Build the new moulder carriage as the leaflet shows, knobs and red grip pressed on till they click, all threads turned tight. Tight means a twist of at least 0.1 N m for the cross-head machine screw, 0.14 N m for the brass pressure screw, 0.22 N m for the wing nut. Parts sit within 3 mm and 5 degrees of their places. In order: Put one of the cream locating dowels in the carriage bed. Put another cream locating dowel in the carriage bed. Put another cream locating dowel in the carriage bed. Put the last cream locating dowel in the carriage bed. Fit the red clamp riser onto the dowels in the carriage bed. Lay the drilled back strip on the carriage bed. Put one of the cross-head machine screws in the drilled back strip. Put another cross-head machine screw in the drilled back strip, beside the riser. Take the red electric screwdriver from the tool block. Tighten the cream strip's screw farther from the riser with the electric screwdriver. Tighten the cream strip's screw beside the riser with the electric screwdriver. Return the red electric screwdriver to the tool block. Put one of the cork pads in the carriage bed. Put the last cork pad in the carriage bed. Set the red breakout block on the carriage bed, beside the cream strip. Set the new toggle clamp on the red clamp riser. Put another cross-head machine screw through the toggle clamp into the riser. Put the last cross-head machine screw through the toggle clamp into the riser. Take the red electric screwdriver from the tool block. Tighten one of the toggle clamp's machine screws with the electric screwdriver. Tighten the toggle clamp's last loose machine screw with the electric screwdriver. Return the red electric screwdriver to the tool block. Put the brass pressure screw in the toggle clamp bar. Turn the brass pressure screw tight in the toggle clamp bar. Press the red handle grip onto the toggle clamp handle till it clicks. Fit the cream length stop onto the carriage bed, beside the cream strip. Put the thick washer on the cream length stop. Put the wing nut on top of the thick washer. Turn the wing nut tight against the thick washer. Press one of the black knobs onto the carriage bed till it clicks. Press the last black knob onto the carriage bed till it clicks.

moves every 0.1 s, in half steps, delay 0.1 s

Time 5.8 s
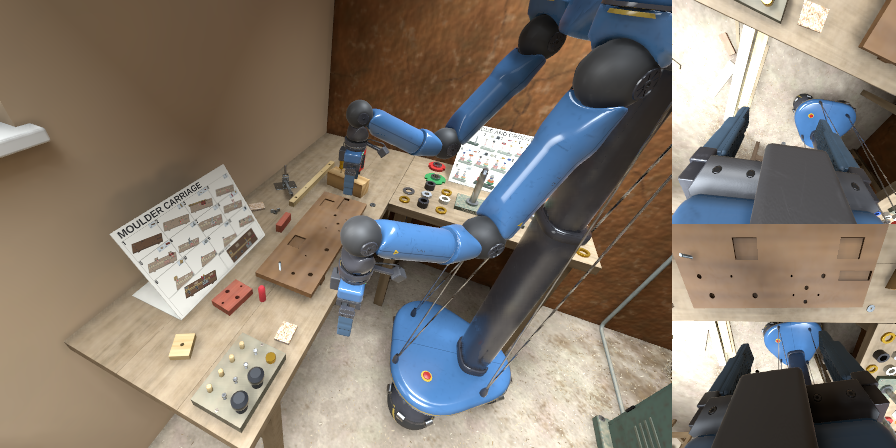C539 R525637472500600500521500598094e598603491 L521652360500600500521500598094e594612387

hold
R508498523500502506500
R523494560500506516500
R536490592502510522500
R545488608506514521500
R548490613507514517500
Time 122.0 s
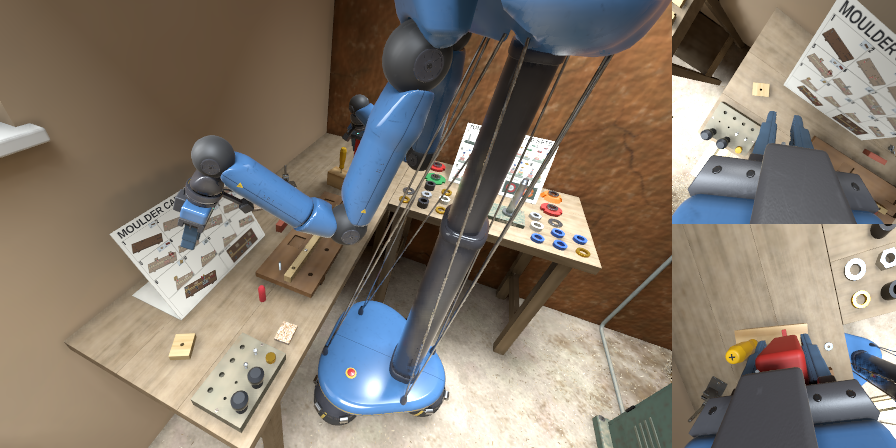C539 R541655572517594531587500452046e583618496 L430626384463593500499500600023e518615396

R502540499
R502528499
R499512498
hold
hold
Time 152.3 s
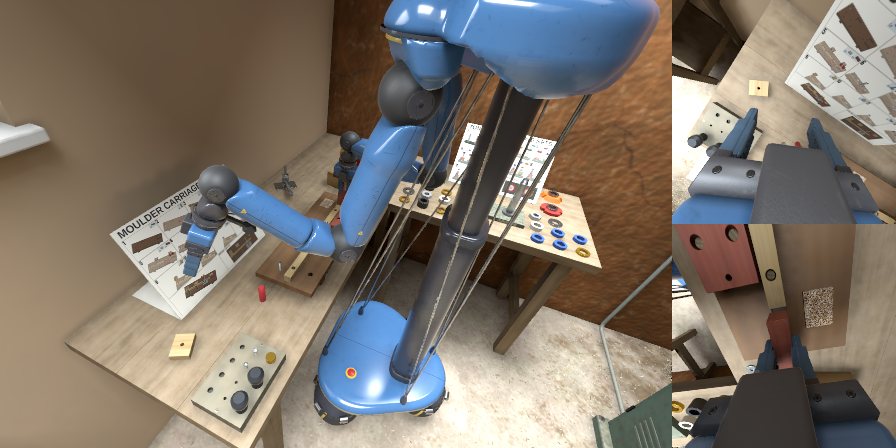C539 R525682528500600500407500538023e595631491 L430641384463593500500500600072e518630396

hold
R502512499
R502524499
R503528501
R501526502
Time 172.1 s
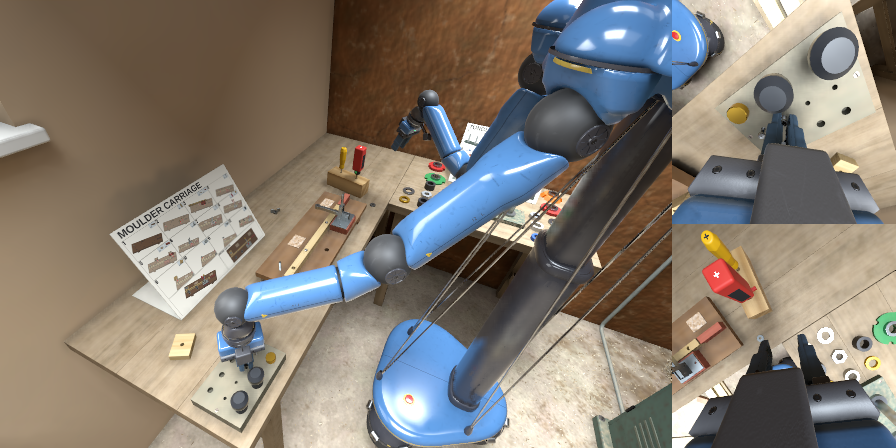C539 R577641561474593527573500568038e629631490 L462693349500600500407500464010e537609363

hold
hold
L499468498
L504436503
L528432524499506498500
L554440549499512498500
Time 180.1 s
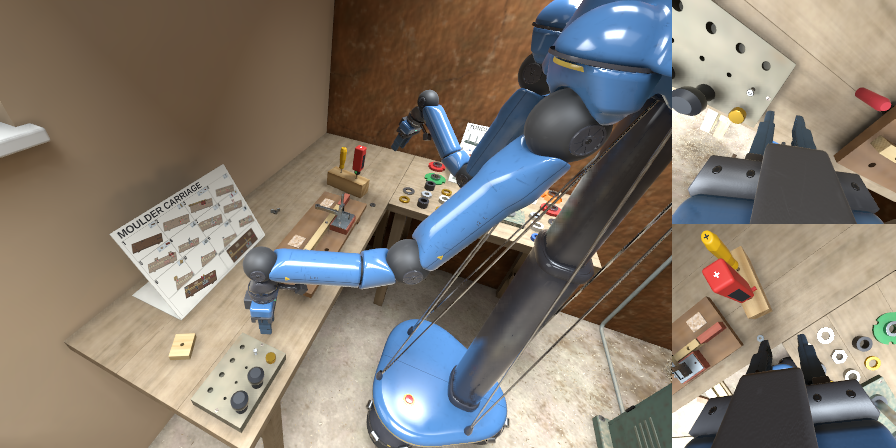C539 R577641561474593527573500568038e629631490 L471686368500600500504500600028e550620372

L481498458498514501500
L495498489
hold
hold
L500500500
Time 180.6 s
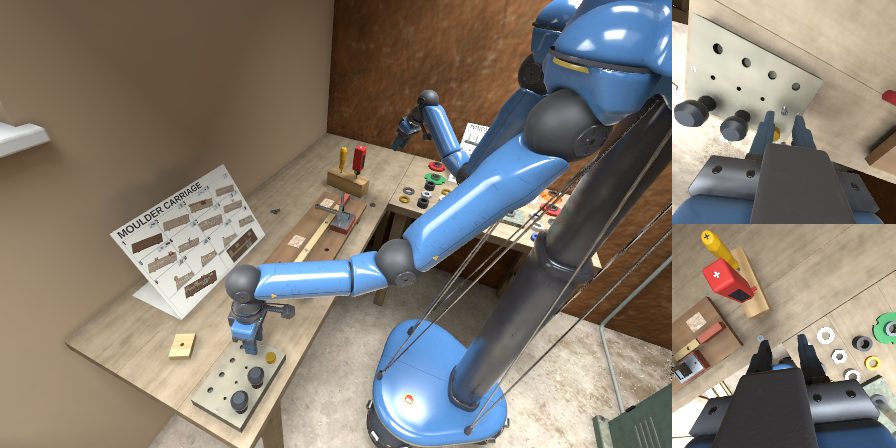C539 R577641561474593527573500568038e629631490 L466686358500600500516500599028e545616368

hold
L499508498
L500522500
L500530500503500501500
L500532500
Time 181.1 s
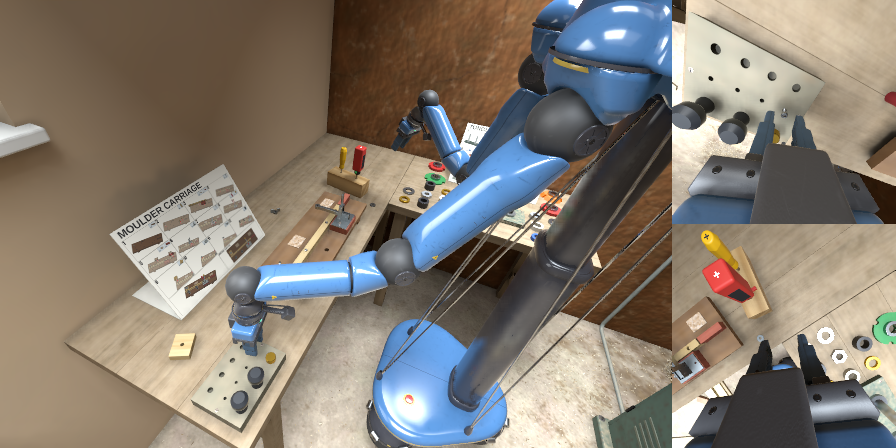C539 R577641561474593527573500568038e629631490 L466689358500600500515500599028e544615368

L500524500500500500500
L501510502
hold
hold
L502500499500500500472
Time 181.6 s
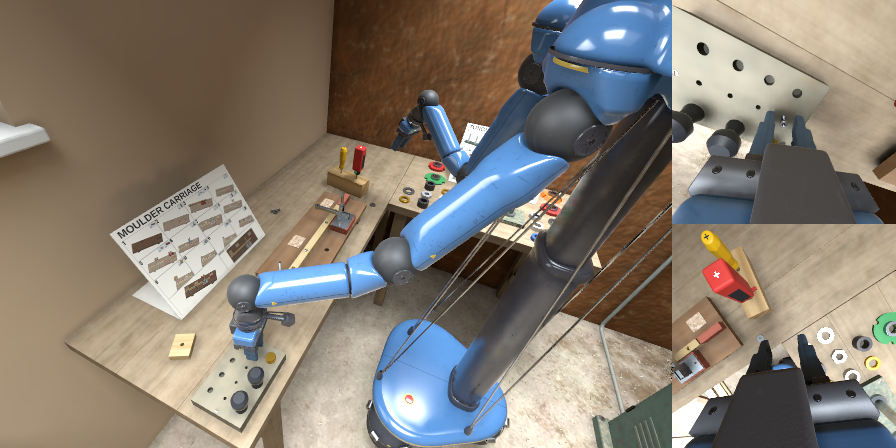C539 R577641561474593527573500568038e629631490 L466694358500600500516500599028e543614367

hold
L500500500
hold
hold
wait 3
L500464500
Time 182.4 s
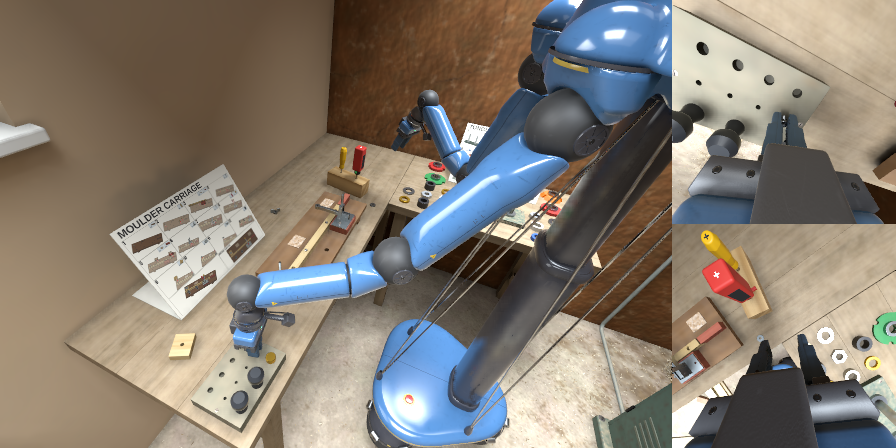C539 R577641561474593527573500568038e629631490 L466694358500600500516500599010e543614367

L504436507500502500500
L523448542500514500500
L542472580500528500500
L553482601500536500500
L556484611501538497500
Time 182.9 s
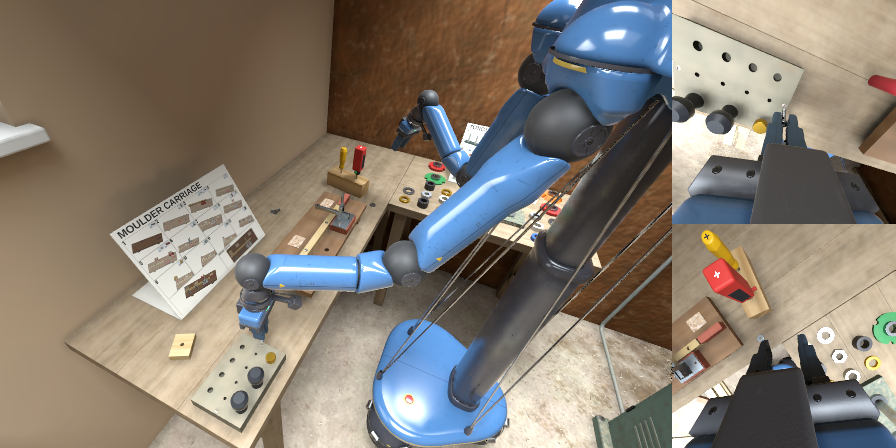C539 R577641561474593527573500568038e629631490 L471683367499600500526500597010e551620372

L557484613501540497500
L556482611500540500500
L558484610502538499500
L558484612502538499500
L557482613502540499500
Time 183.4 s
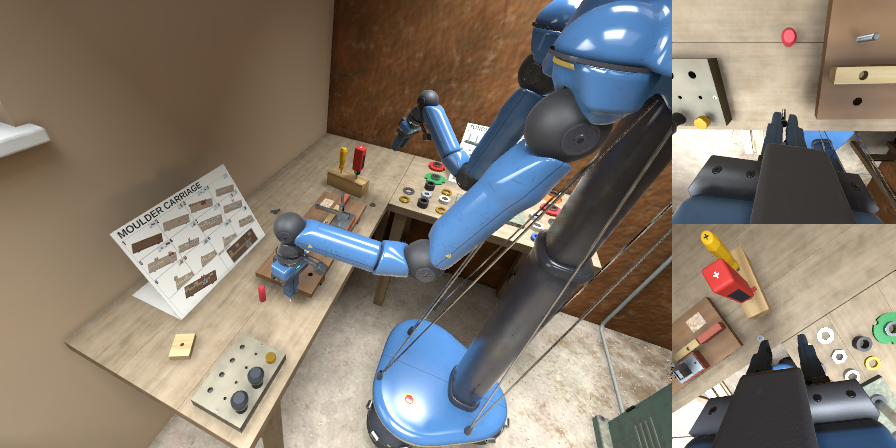C539 R577641561474593527573500568038e629631490 L486678397499600500559500581010e564626381

L557482613500540500500
L558482610499538498500
L556482611501538497500
L556482611502538499500
L556482611502540499500
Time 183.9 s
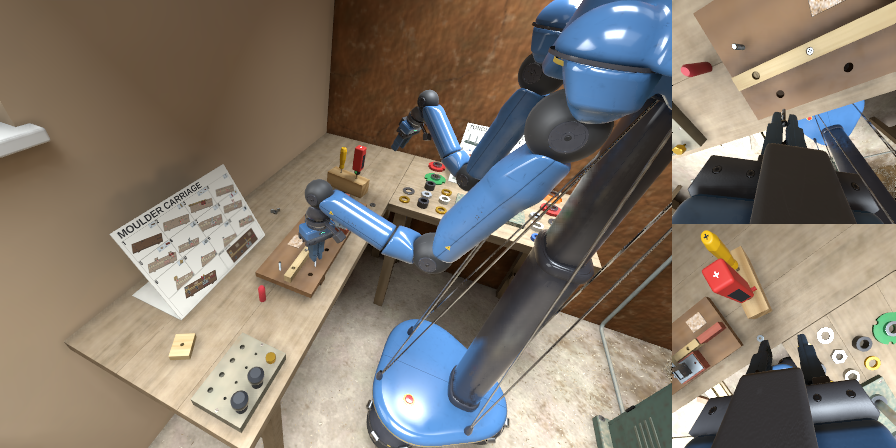C539 R577641561474593527573500568038e629631490 L502673428500600500585500553010e570627389

L556482611502540499500
L556482611502538499500
L557482613500538500500
L556482611500538500500
L557480608502538499500
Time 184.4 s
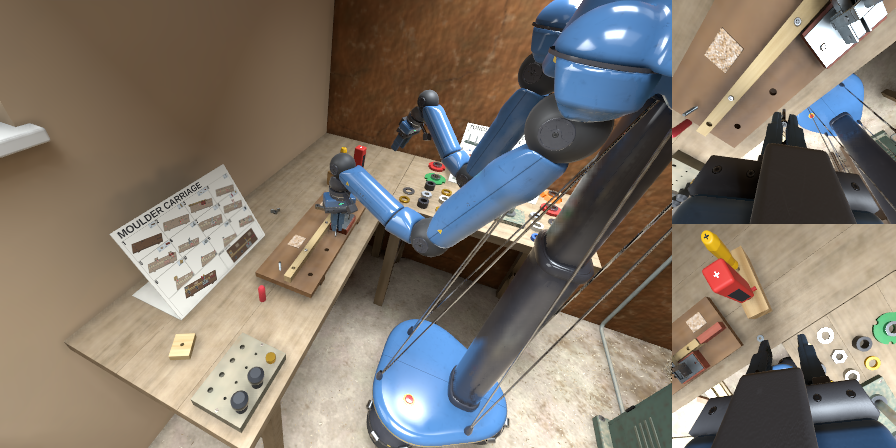C539 R577641561474593527573500568038e629631490 L517669459500600500598500518010e571624402

L557480608502538499500
L556482611502538499500
L549486607502538499500
L522502592500538500500
L490522574500534500500
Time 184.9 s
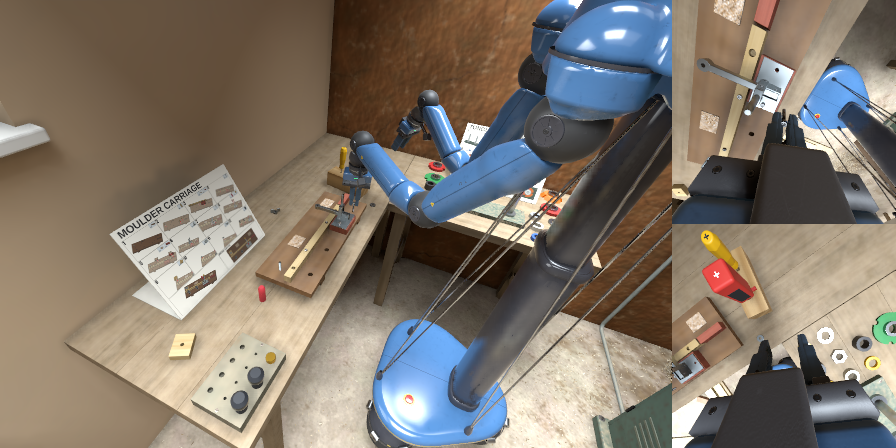C539 R577641561474593527573500568038e629631490 L531664486500600500599500485010e571616420

L472542547502524499500
L467550523503516501500
L476534505
hold
hold
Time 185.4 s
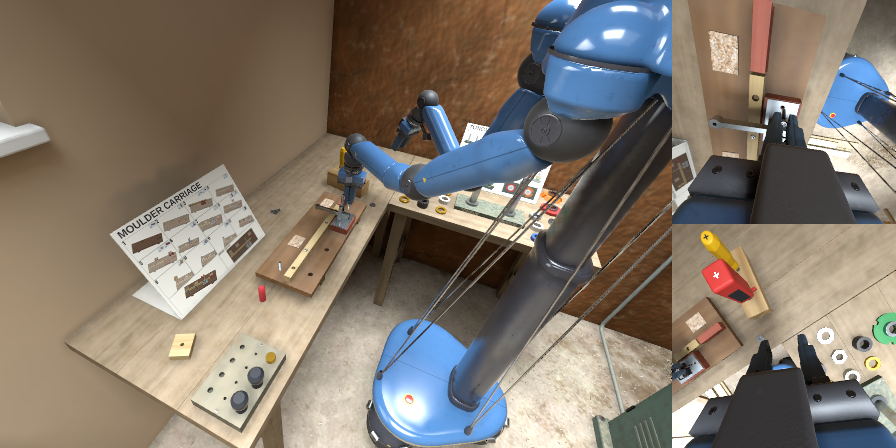C539 R577641562474593527573500568038e629631490 L528673501500600500592500461010e566605432

hold
L498512496
L497522495
L498520496
L499514498
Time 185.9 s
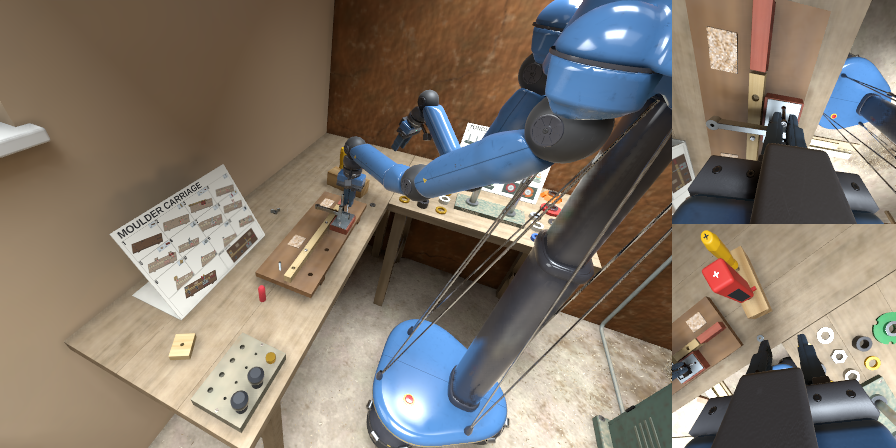C539 R577641562474593527573500568038e629631490 L528676500500600500592500462010e566605431

L500512500
L500510500
hold
L500500500
hold
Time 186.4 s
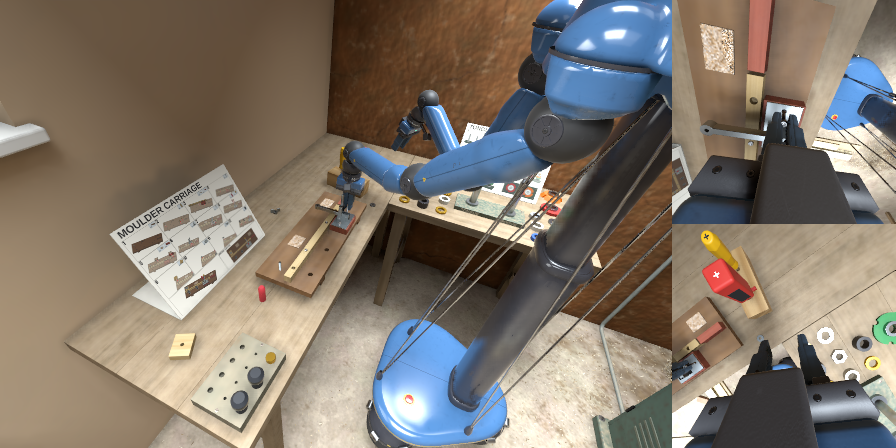C539 R577641561474593527573500568038e629631490 L527679500500600500592500462010e565605432

hold
L500516500
L500530500
L500528500
L500522500
hold
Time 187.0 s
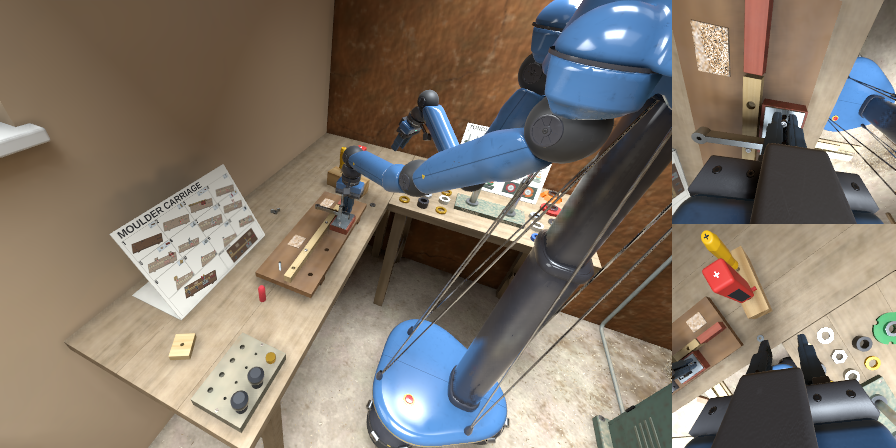C539 R577641561474593527573500568038e629631490 L527684500500600500592500462010e564603433

L500502500
hold
hold
L500500500500500500514
hold
hold
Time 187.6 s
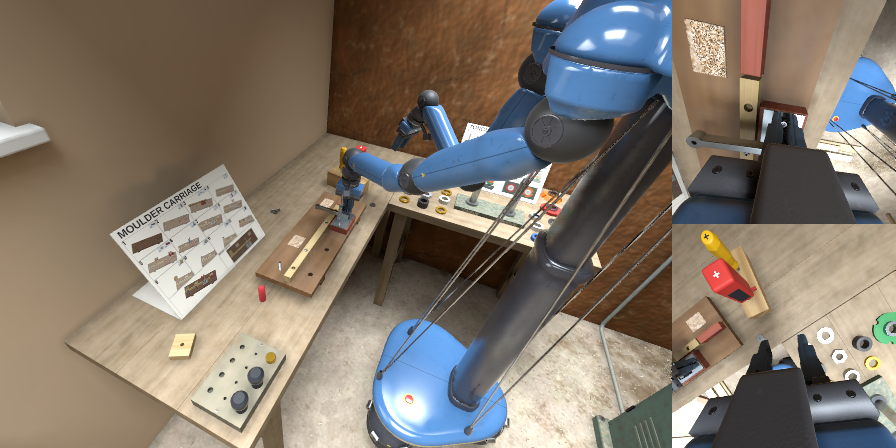C539 R577641561474593527573500568038e629631490 L527686500500600500592500462010e564602434

hold
L500500500
hold
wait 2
R470500504495526498528 L500486500
R441500507489552496500 L504472500
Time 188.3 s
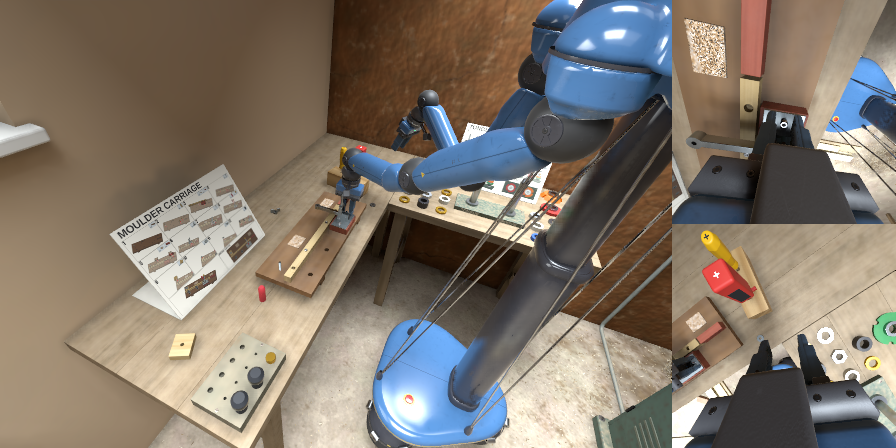C539 R577641562475593527575501566038e629631490 L527685500500600500592500462024e564602434

R433500509489556496500 L522460495501492502500
R437500509492556497500 L543450487501482502500
R437498507496558497500 L553440480499478503500
R428498507498568496500 L555434468500472504500
R416498511499576498500 L548434453501468506500
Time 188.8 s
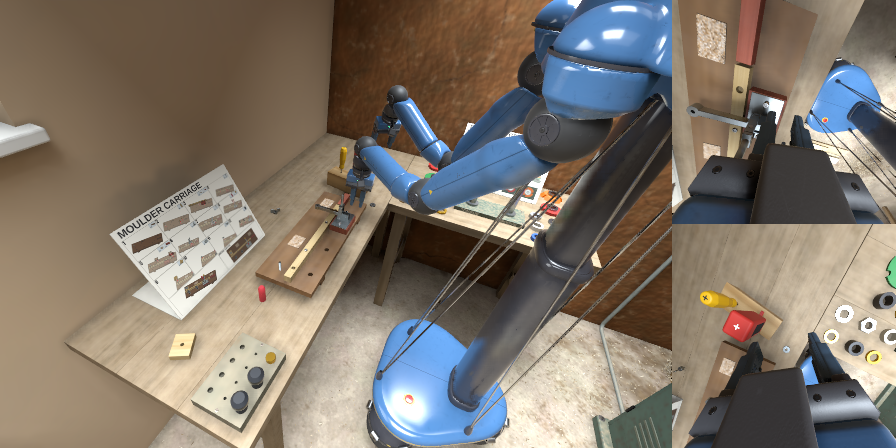C539 R558642564495596529599501515066e614625499 L537671497498600501597502475024e572612426

R410498512504580500500 L526446436501464506500
R418504510508574498500 L499458418501460506500
R445524506508552498500 L474472399501458506500
R472536503504528500500 L459480387501458506500
R492524502 L456482381502458508500
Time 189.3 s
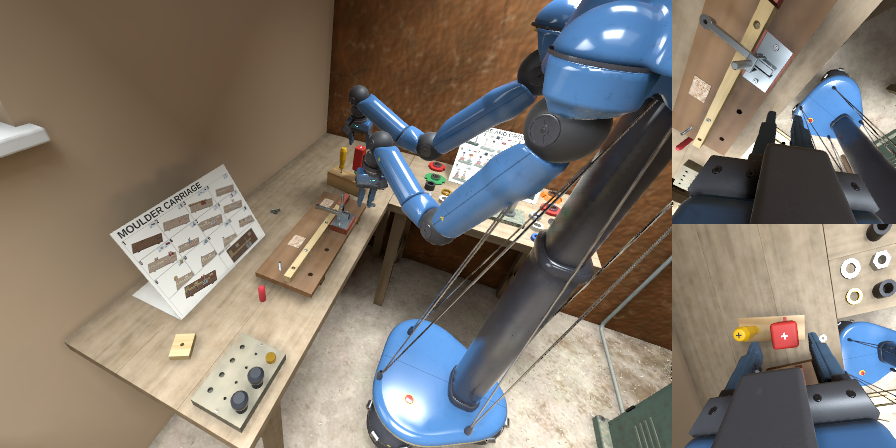C539 R538645567516594530589499454066e593612506 L538659475491600501599509511024e579624410

R502504499501502502500 L456482381504458509500
L452482383508456512500
R502500499 L450482382509456513500
L449484380507458510500
L449484380505458506500
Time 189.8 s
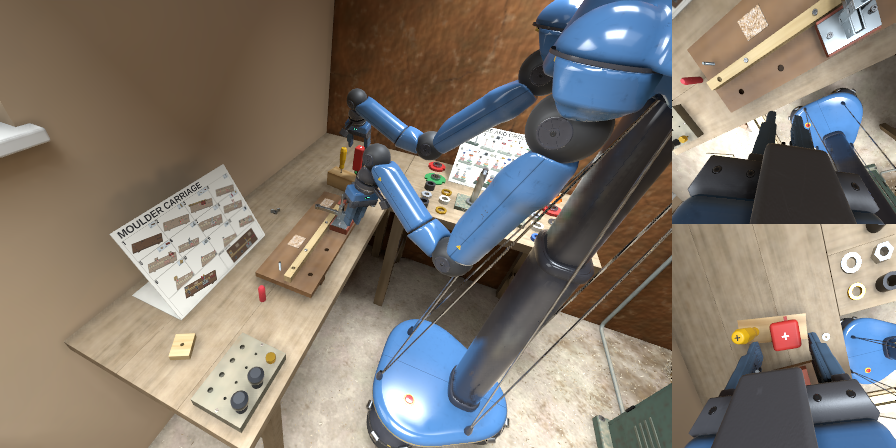C539 R538647567516594530587500452066e592612506 L525654443481598503585516550024e584630390

L451484381504458504500
L453484380505458506500
L453482380506458508500
L451482381506458508500
L451482381509458509500
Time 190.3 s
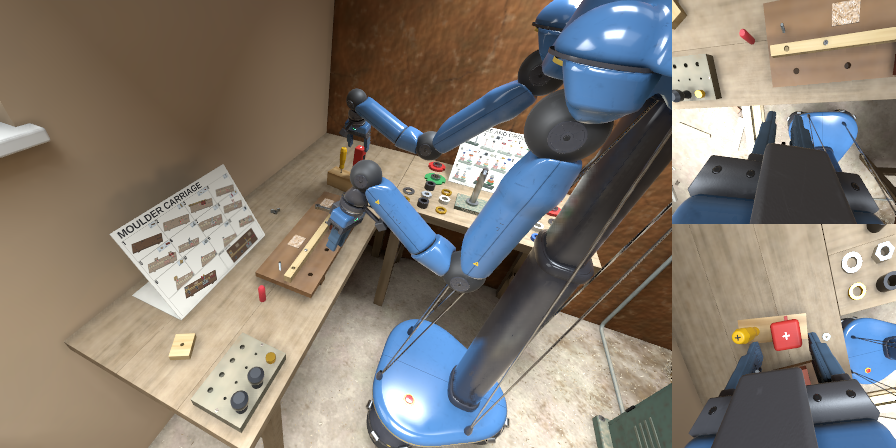C539 R538647567516594530588500452066e592612506 L512649410475597501558514580024e588632379

L451482381511458508500
L451484381511458508500
L449482380512458510500
L451482379512458510500
L452482383511460508500
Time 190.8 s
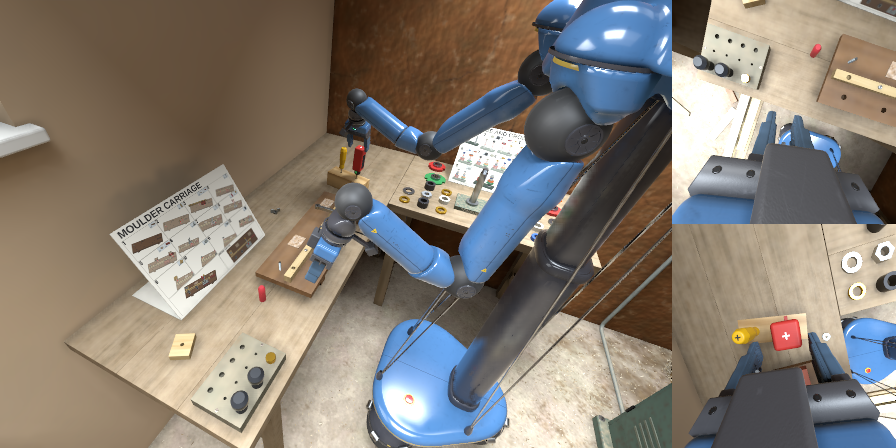C539 R538647567516594530588500452066e592612506 L498644378467594501522507597024e585632375

L459484400511466508500
L468488422508474507500
L483494457504484503500
L496498488
hold
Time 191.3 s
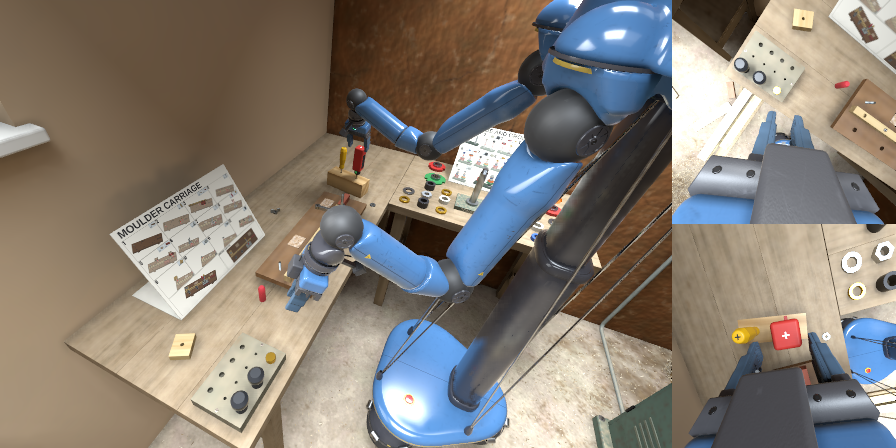C539 R538647567516594530588500452066e592612506 L490641358463593500498499600024e578630370

hold
R507524505
R513546509500498500500 L499500498
R515554512
R513552516
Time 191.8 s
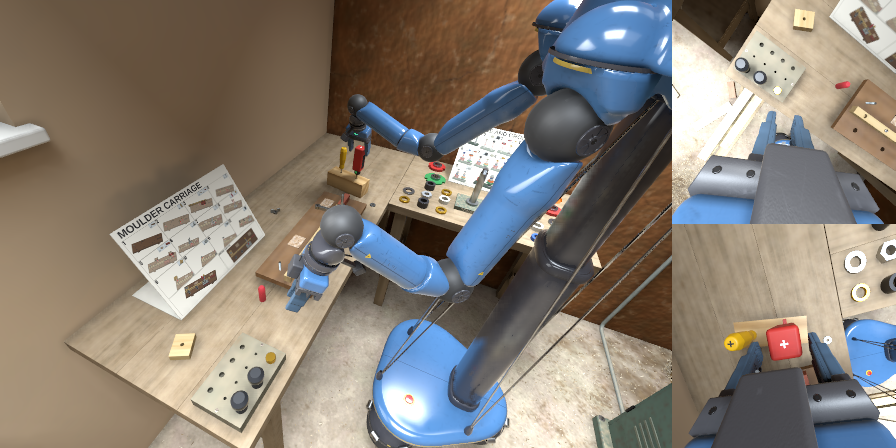C539 R539654568516594530588500452066e594613506 L490641358463593500498500600024e578630371

R511550517
R507546514
R504528507
hold
R502498499
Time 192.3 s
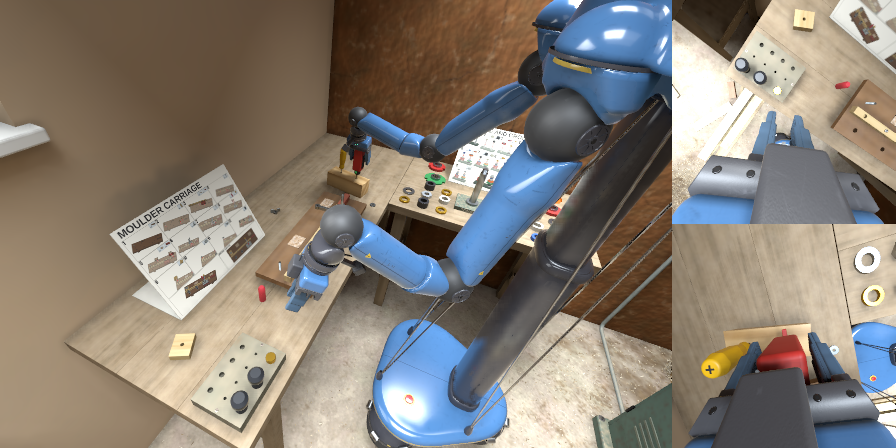C539 R541665572516594530588500452066e596614506 L490641358463593499498500600024e577630370

R502498499501500502460
R500500500500500500460
R500500500500500500460
hold
R500500500500500500460
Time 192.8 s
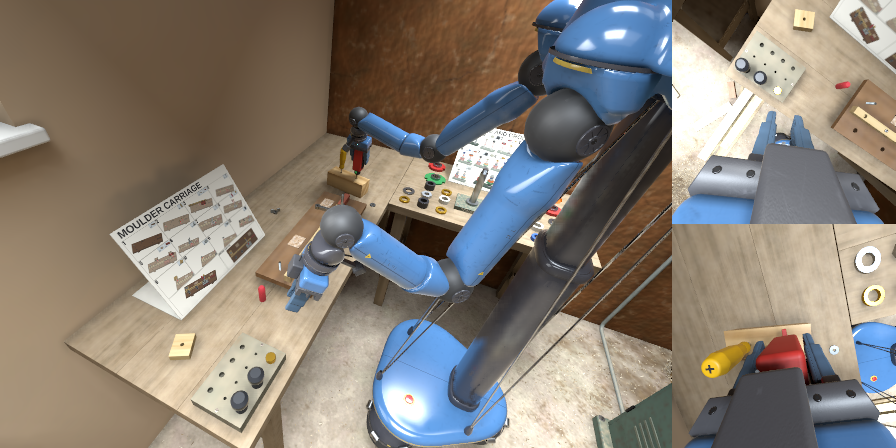C539 R541665572516594530588501452046e596614506 L490641358463593500498500600024e577630370

R500500500500500500490
R502500499500500500490
R502500499500500500490
hold
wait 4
R500476500
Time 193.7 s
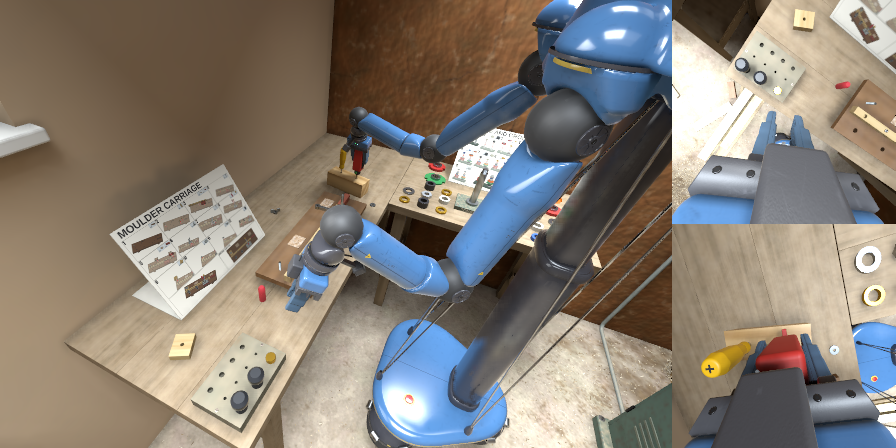C539 R542665572516594530588501453046e596615506 L490641358463593500498500600024e577630370

R500454500
R500442500
R500438500
R500438500
R498444492500496500500
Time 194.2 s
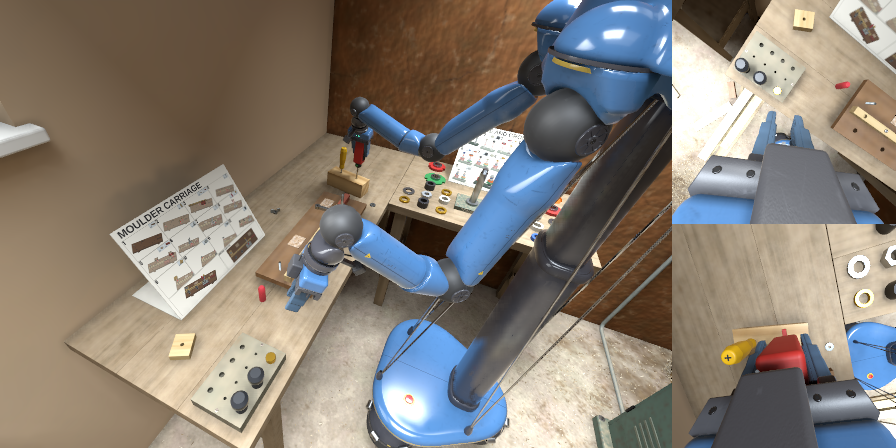C539 R541654572516594530588500453046e595614507 L490641358463593499498500600024e577630371

R494460452493474499500
R486476406488450499500
R483482381490436503500
R481480373492432506500
R480478371496430511500
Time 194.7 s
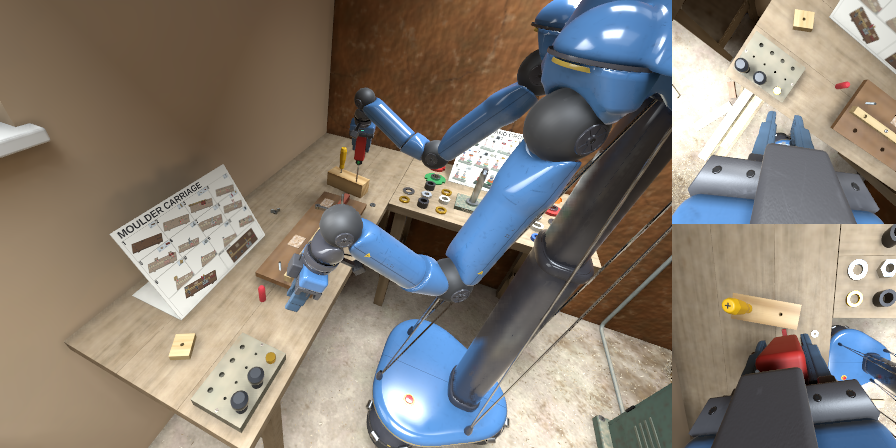C539 R539644555505596528599499484046e598619499 L490641358463593499498500600024e577630371

R478480372499428512500
R478480372501428511500
R480480371504428512500
R480480371504428507500
R481480369504428503500
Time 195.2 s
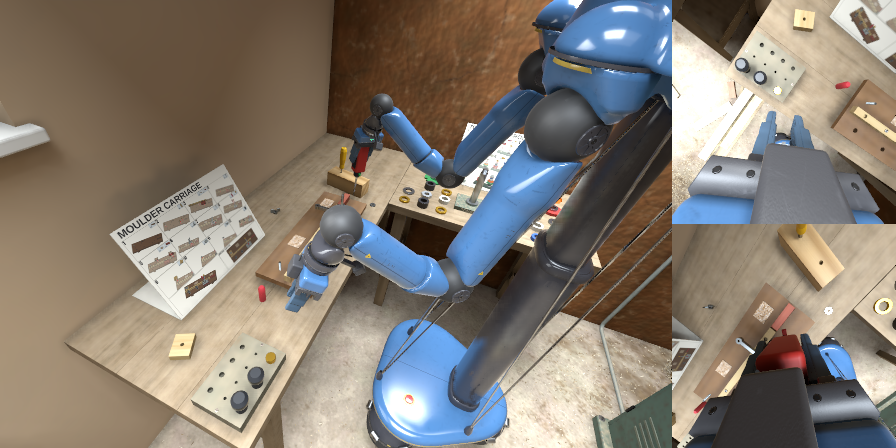C539 R533638519478595522586509550046e609627484 L490641358463593499498500600024e577630370

R483480368504430504500
R479482374507430505500
R465502403509432500500
R451524438509438496500
R450542472506454495500
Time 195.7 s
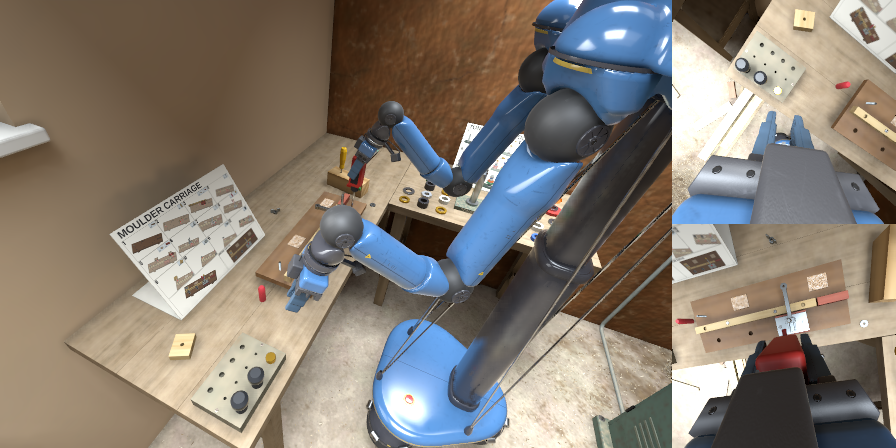C539 R527635486465593509536504593046e611628476 L490641358463593500498500600024e577630371

R460550496504472498500
R479532504502488499500
R496510502
hold
hold
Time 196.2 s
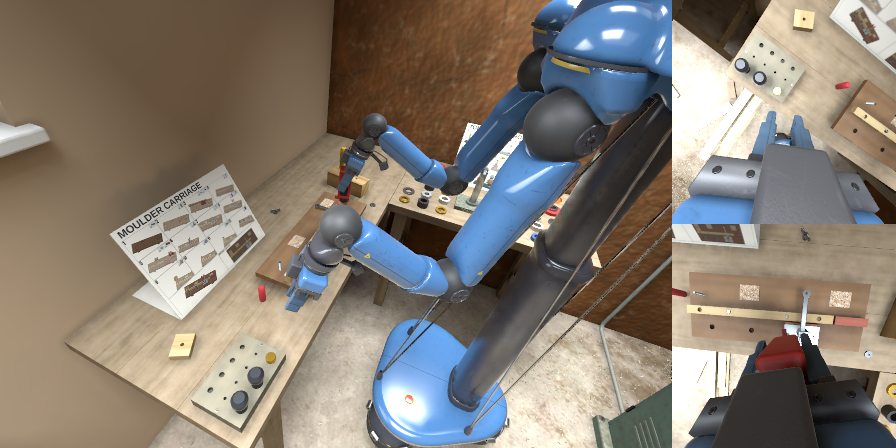C539 R518644483466594504513500599046e608627475 L490641358463593499498500600024e577630371

hold
hold
R496502502
R496506502
R498508501499500503500
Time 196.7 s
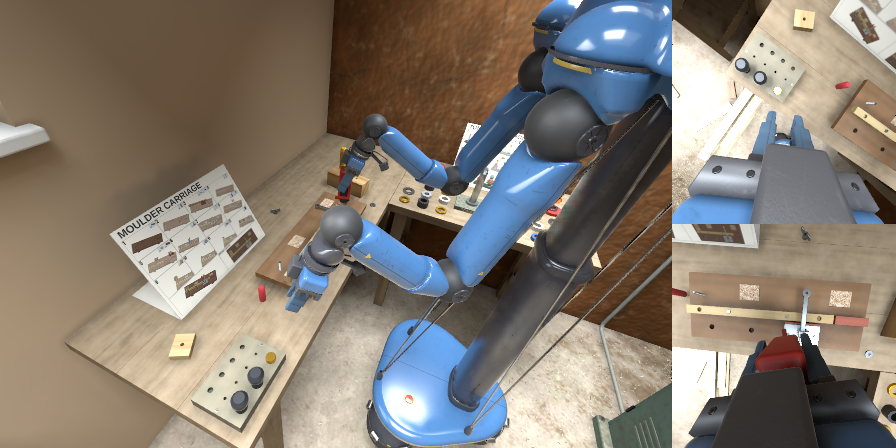C539 R518645483466594504513500599046e608627475 L490641358463593500498500600024e577630370

R500508500
hold
hold
hold
R502502499
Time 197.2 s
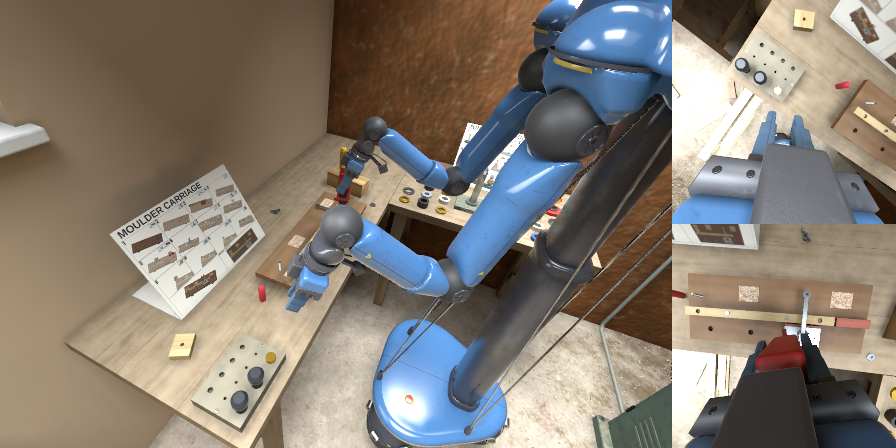C539 R518646483465593504513500599046e609627475 L490641358463593500498500600024e577630370

R502506499
R502510499
R502512499
R502514499
R500514500
hold
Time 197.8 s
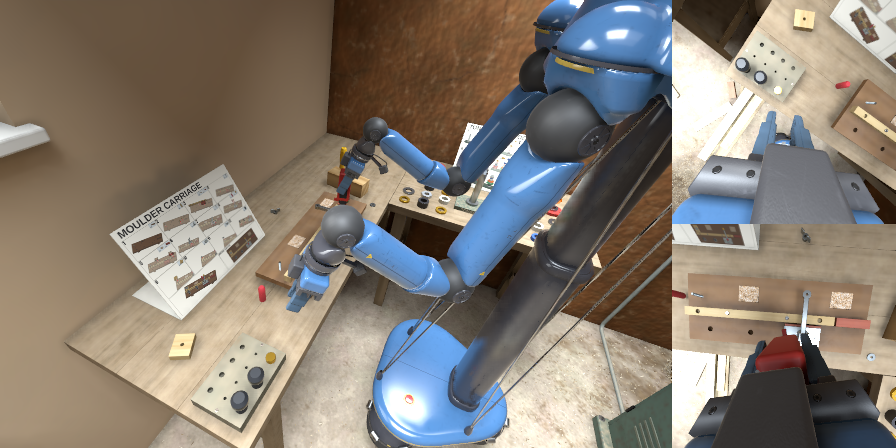C539 R518647483464593505513500599046e610628475 L491641358463593500498500600024e578630370

R500514500
hold
hold
R502514499
R500514500
